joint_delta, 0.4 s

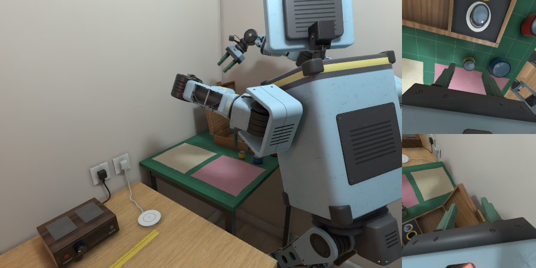R joints 135 1 -86 42 -61 65 -64, 653 85 1281, 32 67 -67, 86 9 51, 56. L joints 129 32 -119 124 -89 66 25, 377 125 918, 0 -1 -100, -89 -45 0, 62. Torso joints 444. Base. Camera -519 671 1411, 87 -32 -37, -37 -93 -6

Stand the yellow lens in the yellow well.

R500500500499500500500500 L479493490493475489508486
